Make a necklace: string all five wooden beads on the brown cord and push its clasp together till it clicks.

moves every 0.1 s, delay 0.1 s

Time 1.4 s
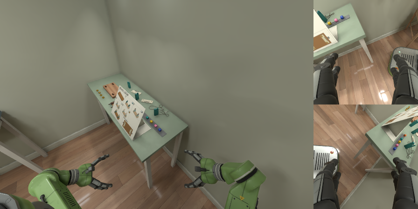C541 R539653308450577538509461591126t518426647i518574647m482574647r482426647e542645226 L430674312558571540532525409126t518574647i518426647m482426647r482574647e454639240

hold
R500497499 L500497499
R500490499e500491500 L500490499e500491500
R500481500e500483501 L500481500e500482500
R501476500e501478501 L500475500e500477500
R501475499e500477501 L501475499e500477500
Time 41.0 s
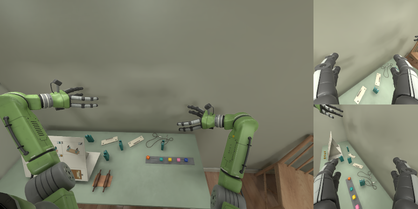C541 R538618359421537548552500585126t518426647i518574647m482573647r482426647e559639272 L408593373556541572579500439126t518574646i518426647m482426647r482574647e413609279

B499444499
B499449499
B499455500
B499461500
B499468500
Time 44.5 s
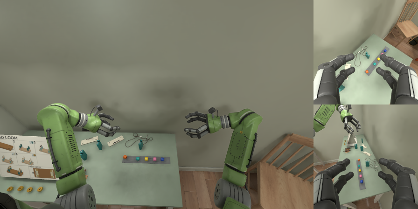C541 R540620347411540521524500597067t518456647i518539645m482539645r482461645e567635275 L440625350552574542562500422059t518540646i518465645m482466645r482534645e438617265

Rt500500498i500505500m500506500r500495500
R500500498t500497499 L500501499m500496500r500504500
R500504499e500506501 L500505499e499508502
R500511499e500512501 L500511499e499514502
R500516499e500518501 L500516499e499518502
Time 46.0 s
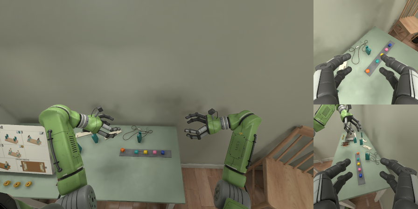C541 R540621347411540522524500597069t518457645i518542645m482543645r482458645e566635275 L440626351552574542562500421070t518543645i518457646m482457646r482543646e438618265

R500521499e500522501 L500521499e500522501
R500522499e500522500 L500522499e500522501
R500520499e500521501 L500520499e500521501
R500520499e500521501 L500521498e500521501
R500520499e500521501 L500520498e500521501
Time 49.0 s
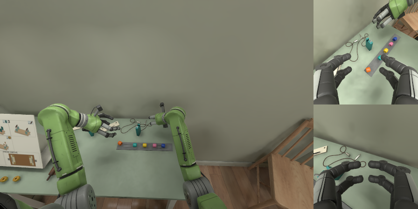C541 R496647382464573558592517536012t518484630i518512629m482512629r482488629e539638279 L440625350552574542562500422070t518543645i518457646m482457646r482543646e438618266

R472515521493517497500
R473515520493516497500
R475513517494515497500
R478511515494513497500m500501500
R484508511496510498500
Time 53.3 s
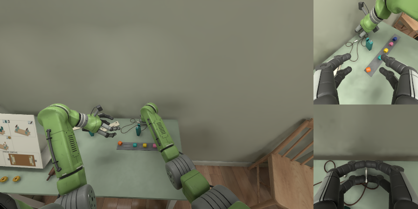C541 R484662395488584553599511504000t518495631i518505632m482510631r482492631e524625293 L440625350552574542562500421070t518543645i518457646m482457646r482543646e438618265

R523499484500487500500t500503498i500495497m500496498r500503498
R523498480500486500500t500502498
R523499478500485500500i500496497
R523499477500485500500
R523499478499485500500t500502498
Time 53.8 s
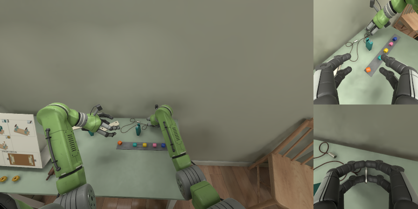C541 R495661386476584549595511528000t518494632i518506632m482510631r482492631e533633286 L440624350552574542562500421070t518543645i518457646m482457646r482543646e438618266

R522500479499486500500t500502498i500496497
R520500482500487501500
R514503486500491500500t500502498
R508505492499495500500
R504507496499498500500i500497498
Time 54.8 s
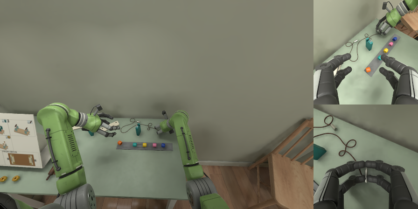C541 R506664376464584541585512551000t518493631i518506631m482509631r482492631e542638279 L440624350552574542562500422070t518543645i518457646m482457646r482543646e438618266

hold
Rt500502497i500495496m500495496r500505496
Rt500495500i500504499m500501499r500498499
Rt500490501i500511500m500506500r500493500
Rt500491501m500507500r500492500
Rm500508501
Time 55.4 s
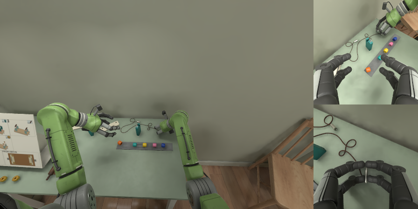C541 R506664376464584540585512551002t518490630i518508630m482510629r482490630e542638279 L440624350552574542562500422070t518543645i518457646m482457646r482543646e438618266

Rm500507501
R501500500m500505502
Rm500504502
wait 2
Rm500503503
R501499499 Lt500498496i500502496m500503496r500497496
R501492499 L505501500500503501500t500493492i500508489m500508489r500492489
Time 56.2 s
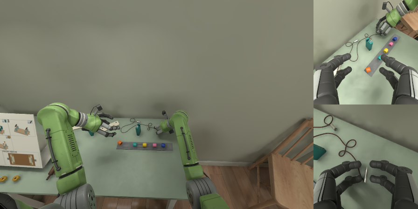C541 R506664376464584540585512551016t518484631i518516631m482516629r482484630e542638279 L440624351552574542562500422070t518543645i518457646m482457646r482543646e438618266

R501484499501499501500 L510502502501506504500t500489487i500512486m500512486r500488486
R504480499503496503500m500499500 L517503503501510506500t500489489i500511489m500511489r500489489
R508483498504494506500m500498499 L521504504502514508500t500492493i500510494m500510494r500490494
R512487498506491509500 L524505505502516509500i500509498m500509498r500490498
R514491498507489511500m500498499 L525505505502516510500t500498499i500510499m500511499r500489499
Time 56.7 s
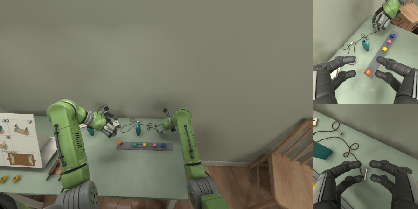C541 R507657375459581541582513555016t518484631i518516631m482518632r482484630e543637279 L446626352552578535550506414043t518529632i518471632m482471631r482529631e439617269

R515493498508488511500 L525506505502515510500t500496500i500511500m500511500r500489500
R514493498509488512500 L524506506502515509500t500495500i500505500m500505500r500495500
R514493498509488512500 L524506506502516509500t500492500i500505500m500504500r500496500e509494512
R514493498508488511500 L524506506502516509500t500495500e510491511
R514493498508487511500 L524507506502516509500t500496500e511492511
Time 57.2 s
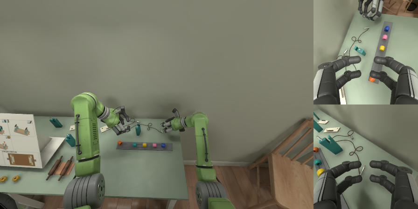C541 R514653375435564541565519574016t518484631i518516631m482516631r482484630e551639277 L458630355546586524521515403025t518523631i518482631m482482631r482517631e443615275

R513494498508487512500 L523507506502515510500t500496500m500501500e511494511
R513494498508488512500 L523508506502515510500t500499499i500501499m500501499r500499499e512494512
R514493498508488511500e513499510 L523508507502515509500t500497498i500505498m500505498r500495498e513494512
R514492498509488511500e513497513 L523508507502516509500t500498500i500501500m500501500r500499500e513495513
R513493499509488512500 L523508508502516509500t500497499i500503499m500503499r500497499
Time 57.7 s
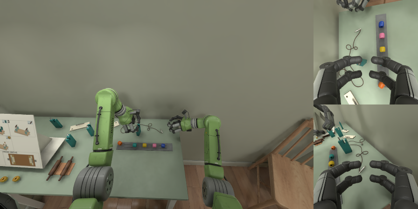C541 R520649374415543532542518589016t518484631i518516631m482516631r482484630e557638280 L471635359536592514489519402017t518518630i518485630m482485630r482515630e449611281

R512493499508488512500 L523509509502515509500t500499501i500498501m500498501r500502501
R512493498508488511500 L523510509502515509500
R513493498508488511500 L522511509502516509500
R512493499508488511500 L522511509503516509500
R511494499508489510500 L522512510503516509500i500499500
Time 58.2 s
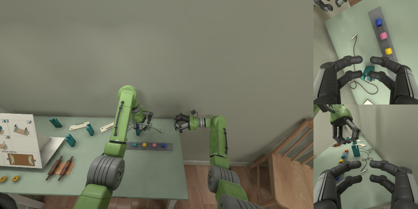C541 R527645373403519516518510598016t518484631i518516631m482516631r482484630e564633289 L482640364522597508458517411015t518516631i518485630m482485630r482515630e457610289

R509494499507490509500 L522513511502515509500
R507495498505493507500 L521514512502515509500
R504496498503495504500 L521514513503516509500
R501498498 L521515513503516509500
L520515514502515509500
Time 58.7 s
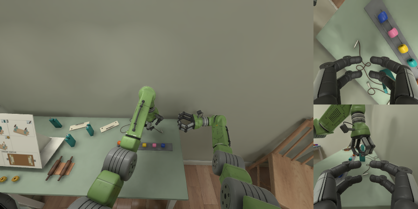C541 R531642372400504502502500600016t518484631i518516631m482516631r482484630e569623299 L494648370508599507432510428016t518516631i518485630m482485630r482515630e467611296

L518515513502514508500
L516513512503513507500
L512510509502509505500
L507506505502506503500
L502502502
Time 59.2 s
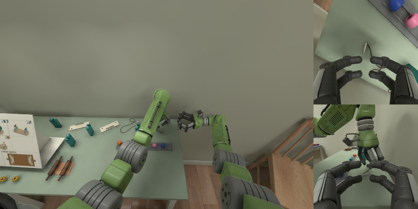C541 R531642372400504502502500600016t518484631i518516631m482516631r482484630e569622300 L503655378495599509416501446016t518516631i518485630m482485630r482515630e476610302

hold
hold
L499500498500500500500
hold
hold
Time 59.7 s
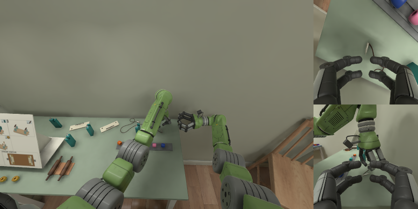C541 R531642372400504502502500600016t518484631i518516631m482516631r482484630e569622300 L504656378494599510414500449016t518516631i518485630m482485630r482515630e477611303

R498499498 L498499499
R497498498 L497499499
hold
hold
hold
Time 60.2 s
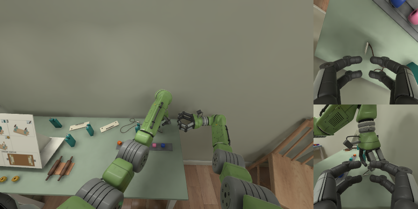C541 R531642372400504502502500600016t518484631i518516631m482516631r482484630e569622299 L503656378494599510414500449016t518516631i518485630m482485630r482515630e476611302

L500503499500502500500t500499500
R499499499 L501506498500506500500t500497499i500504499m500504499r500496499
L502509498500509500500t500498500i500502500m500501500r500499500
L502512498501510500500t500497498i500504498m500504498r500496498
L502513498501509500500t500500501i500500501m500499501r500501501
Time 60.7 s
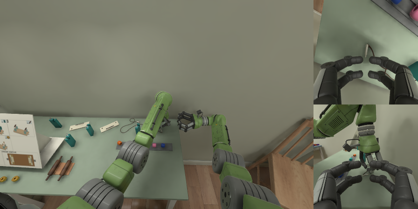C541 R531642372400504502502500600016t518484631i518516631m482516631r482484630e569622300 L504660378495599511410500457011t518514630i518487630m482487630r482513630e476612302

L501512498500506500500
L500510499500503500500t500501501
L500510499i500499500
L499507499
L499505499
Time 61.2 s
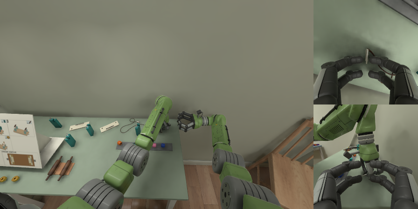C541 R531642372400504502502500600016t518484631i518516631m482516631r482484630e569622300 L505666378496599511407500464012t518514631i518486631m482486631r482514631e476615301

hold
hold
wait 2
L499500499t500498501i500502501m500503500r500497500
Lt500495501i500504501m500505500r500495500
Lm500505500r500495500
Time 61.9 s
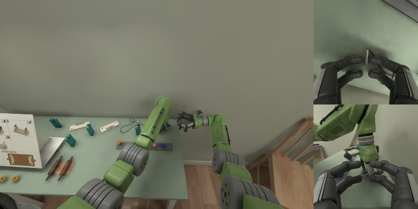C541 R531642373400504502502500600016t518484631i518516631m482516631r482484630e569622300 L505667378496599511407500464010t518513630i518487630m482487631r482513631e476615301

Lt500496500i500505500m500505500r500495500
Lt500496500i500505500m500505500r500495500
Lt500502500i500500499m500505500r500495500
L499501498m500506500r500495500
Li500499499m500506499r500494499
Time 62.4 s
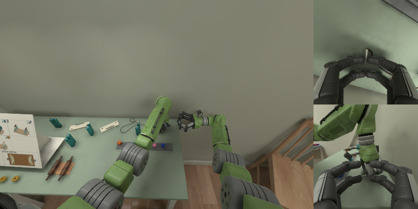C541 R531642373400504502502500600016t518484631i518516631m482516631r482484630e569622300 L505667378496599511407500464003t518509631i518490631m482493632r482507632e476615301

Lt500501500m500504498r500496498
Lt500498500i500504499m500505496r500495496
Lt500496499i500506498m500507495r500493495
hold
hold
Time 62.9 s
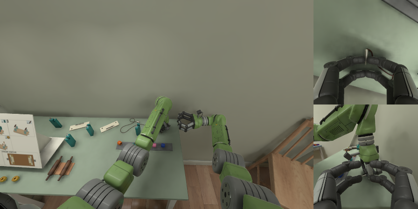C541 R531642372400504502502500600016t518484631i518516631m482516631r482484630e569622300 L505667378496599511407500464002t518509630i518491630m482494631r482506631e476615301

L499496499
L499491499
L499488498501498499500r500493496
L499488498501495499500t500496498i500506497m500508495r500492495
L500487497502491498500
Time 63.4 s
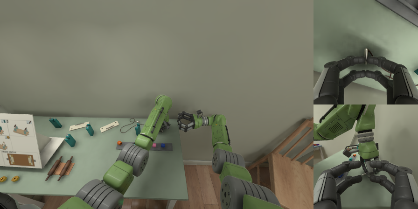C541 R531642372400504502502500600016t518484631i518516631m482516631r482484630e569622300 L505663378496599512407501462002t518509630i518491630m482494631r482506631e476615301

L500487496504487497500t500495497i500508496m500510494r500490494
L500487496504484496500i500508495
L500486496504483496500
L500485496505483496500
L500486495505483496500
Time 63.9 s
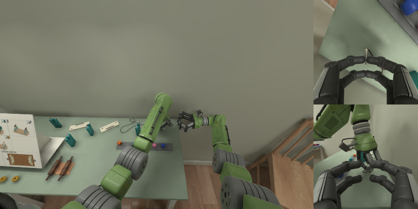C541 R531642372400504502502500600016t518484631i518516631m482516631r482484630e569622300 L506657377498598518421509440001t518508630i518491630m482494631r482506631e476615298

L500486496504483496500
Re500497502 L500486496504482496500e501503497
L500486496505482496500
L501486496505483496500
L501485496504483496500
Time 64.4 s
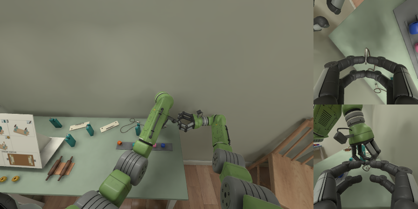C541 R531642372400504502502500600016t518484631i518516631m482516631r482484630e569622300 L506649375498597526445521419001t518508630i518491630m482494631r482506631e475617294

L500486495504483496500
L500486496505483496500
R498499498m500499499 L500486496505483496500
R493499498t500502499i500496499m500496498r500503499 L501486496504483496500
R487499499t500501500i500499500m500499500r500501500 L501486496504483496500
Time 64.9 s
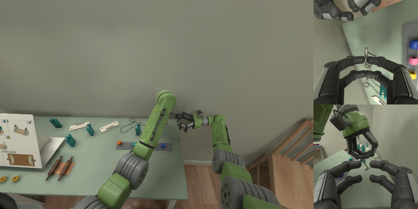C541 R531642372400504502502500600016t518484631i518516631m482516631r482484630e569622300 L507642374496594533475531408001t518508630i518491630m482494631r482506631e476616292

R482499499t500502499i500497499m500497499r500503499 L501488496504485496500
R480498499t500501500i500501500m500501501r500500501 L502490497504488497500
R482498498t500500501 L506494497502493498500
R486498499t500500501 L509497498501497499500
R493499499 L506498499
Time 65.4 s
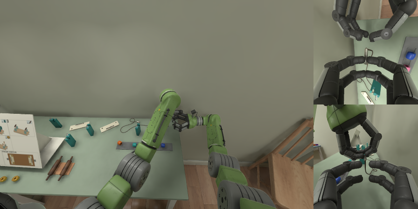C541 R522641372400504501501500600013t518485631i518515630m482514631r482485631e565625298 L509637373494593537497537407001t518508630i518491630m482494631r482506631e478614290

hold
hold
hold
hold
hold
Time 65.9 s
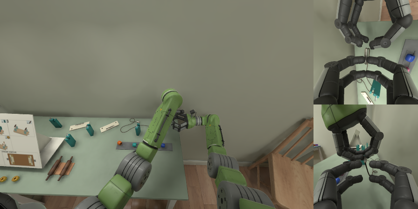C541 R521641373400504502502500600014t518485631i518515630m482515631r482485631e564625298 L510637373493592538497537407001t518508630i518491630m482494631r482506631e479614290

hold
hold
hold
hold
hold
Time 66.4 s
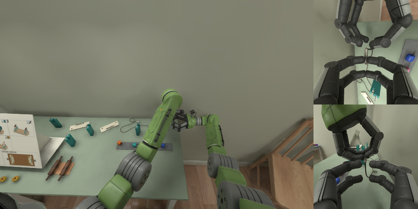C541 R521641373400504502502500600014t518485631i518515630m482515631r482485631e564625298 L510637373493592538497537407001t518508630i518491630m482494631r482506631e479614290

L501500499500500498500
L504500499500501497500
L504500499500501497500
L503500500500501497500
L502500500
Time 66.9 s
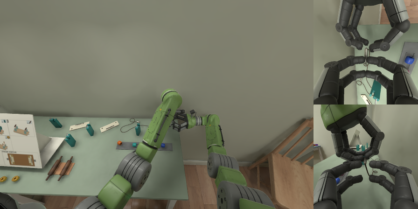C541 R521641373400504502502500600014t518485631i518515630m482515631r482485631e564625298 L512637373497593537497537407001t518508630i518491630m482494631r482506631e479614290

L500500499
hold
hold
hold
Rt500506499i500495500m500495500r500505500
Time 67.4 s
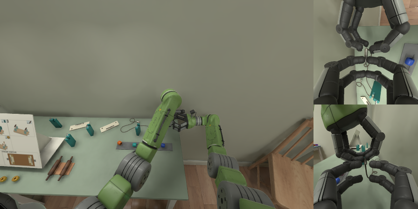C541 R521641373400504502502500600014t518485631i518515630m482515631r482485631e564625298 L513638373498593537497537407001t518508630i518491630m482494631r482506631e478614290

hold
Rm500495500r500505500
Rt500503500i500495500m500495500r500505500
Rt500501500i500495500m500495500r500505500
Rt500498500i500495500m500495500r500505500
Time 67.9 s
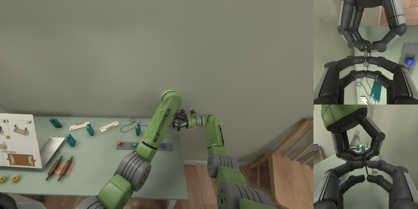C541 R521641373400504502502500600003t518491630i518510630m482509631r482490631e564625298 L513638373498593537497537407001t518508630i518491630m482494631r482506631e478614290

Ri500501500m500495500r500506500
Rm500494500
Rm500494499r500507499
Rt500503499i500494498m500495496r500506496
Rt500505497i500491496m500492493r500508493
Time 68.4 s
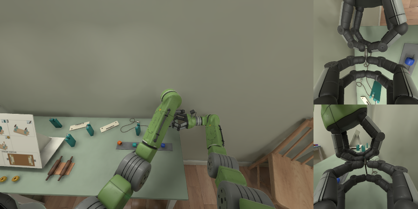C541 R521641373400504502502500600005t518489630i518510631m482506633r482494633e564625298 L513638373498593537497537407001t518508630i518491630m482494631r482506631e478614290

Rt500505498m500492494
Rr500507495
Ri500492496m500492495r500508495
Rt500505498i500491496m500491495r500509495
Rt500505497i500490495m500490494r500510494 Lt500496498i500506497m500508496r500492496
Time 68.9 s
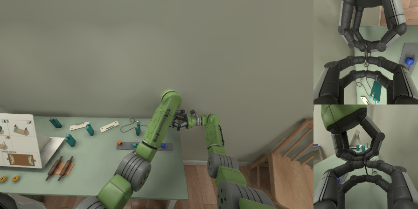C541 R521641373400504502502500600001t518490630i518508631m482506631r482494631e564625298 L513638373498593537497537407001t518509630i518491630m482494631r482506631e478614290

Lt500499499i500502499m500503499r500497499
Rt500507496i500489493m500489493r500512493 Lt500501500i500499500m500499500r500501500
R498499498i500488492m500488492 Lt500502500m500499500r500501500
Rt500508495i500487492m500487492r500513492 Lt500502500i500497500m500498499r500502499
Ri500486491m500486491r500514491 Lt500503500i500497500m500498499r500502499
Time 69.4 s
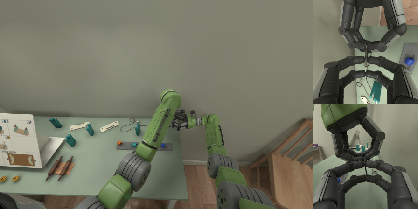C541 R521641372400504502502500600001t518491631i518508631m482506631r482495631e564626298 L513638373498593537497537407004t518510630i518491630m482493632r482507632e478614290

L499499499t500506500i500494500m500493499r500507499
Lt500511500i500489500m500487500r500513500
Lt500510500i500489500m500486500r500514500
Lt500507501m500490500r500510500
Lt500502500
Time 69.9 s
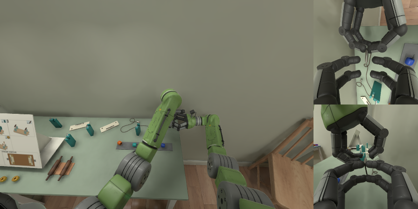C541 R521641372400504502502500600001t518491631i518508631m482506631r482495631e564626298 L513638373498593537497537407026t518521630i518480630m482480631r482520631e479614290

Lt500501500
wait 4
L498498498
L493494496500500499500
L489490493499501498500
L490491489497502494500
